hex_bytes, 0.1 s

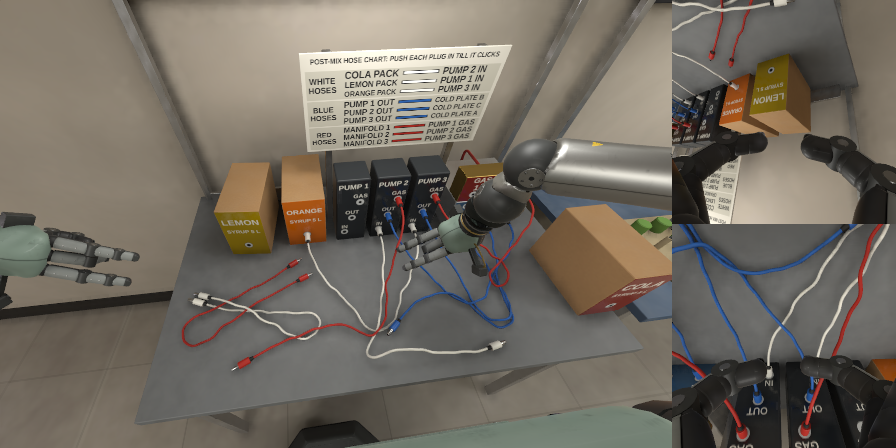R 258 544 392, -8 97 23, -98 -3 -21, 26, tips 0 -23 129, 23 102 129, 0 21 131, -23 102 129. L -439 407 307, 32 75 59, -88 1 47, 26, tips 0 23 129, 23 -102 129, 0 -21 130, -23 -103 129. Base. Camera 738, 0 75 67, 100 0 0

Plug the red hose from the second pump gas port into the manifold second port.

8078D08427AD821729CB9800800800800800800800800800800800800800800800800800800CB5800800800800800800800800800800800800800800800
